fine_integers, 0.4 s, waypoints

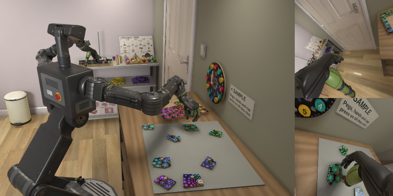R 414 -557 71, -1 0 -100, 17 -98 0, 24, tips 15 27 124, 24 67 125, 6 66 125, -10 40 66, -21 39 60. L 413 269 235, 0 0 -100, -100 0 0, 96, tips 15 12 123, 21 -106 124, 4 -106 125, -13 -107 122, -28 -104 102. Base. Camera -719 -1185 748, 70 59 -40, 64 -77 0
41380,-55720,7115,-31261,-2744,122,2437,1507,2713,12418,2383,6653,12527,611,6647,12544,-974,4028,6564,-2104,3895,5956,41250,26886,23461,22198,-22199,-25,9600,1507,1201,12308,2109,-10565,12424,399,-10618,12530,-1252,-10691,12154,-2812,-10437,10222,0,0,0

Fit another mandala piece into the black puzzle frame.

41220,-55664,3144,-31261,-2742,122,2506,1491,2670,12468,2380,6728,12525,613,6640,12547,-979,4028,6530,-2161,3891,5961,41254,26891,23456,22204,-22207,-8,9600,1507,1201,12308,2109,-10565,12424,399,-10619,12530,-1252,-10691,12154,-2812,-10436,10222,-3,-8,-2
